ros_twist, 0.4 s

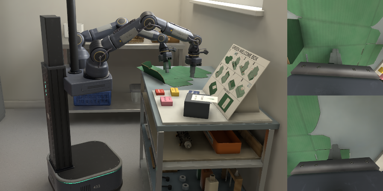R 587 -434 40, 0 0 -100, -5 -100 0, 0. L 557 -200 17, -2 -35 -94, -5 -94 35, 0. Base. Camera -595 -1858 554, 48 81 -34, 87 -50 2

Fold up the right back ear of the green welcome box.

right_twist: {linear: {x: -0.001, y: 0.000, z: -0.036}, angular: {x: 0.00, y: 0.00, z: 0.00}}
right_gripper: {position: 0.001}
left_twist: {linear: {x: 0.000, y: 0.000, z: 0.000}, angular: {x: 0.00, y: 0.00, z: 0.00}}
left_gripper: {position: 0.000}
cmd_vel: {linear: {x: 0.000, y: 0.000}, angular: {z: 0.000}}
